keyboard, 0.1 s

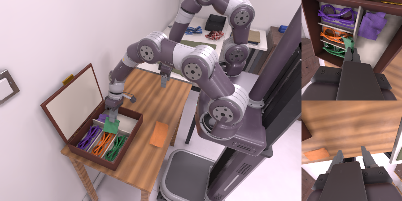R 118 659 823, -1 100 0, 37 0 93, 59. L -152 722 588, -13 94 -32, 34 34 87, 6. Base. Camera 813, 4 70 71, 100 -5 0

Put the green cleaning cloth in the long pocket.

L> d1 f3 w3 x1
